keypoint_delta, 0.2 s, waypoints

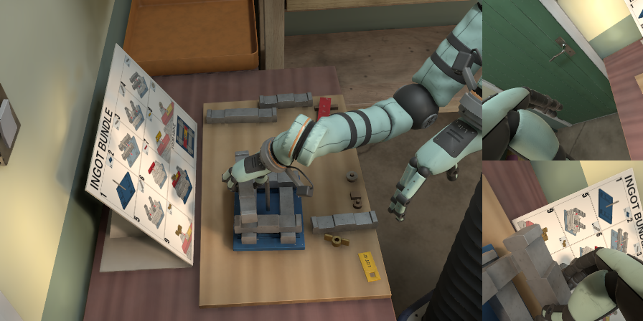R -36 838 699, -7 94 34, -100 -5 -8, 25, tips 13 21 104, 18 58 105, 3 59 105. L 208 560 446, 0 100 0, 84 0 54, 81, tips 13 10 103, 18 -89 104, 3 -90 105. Base. Camera 962, -4 74 67, 100 5 0

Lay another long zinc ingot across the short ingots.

R493515509492499497522501504t501524491i499485495m500492497 L501500500 B500500500
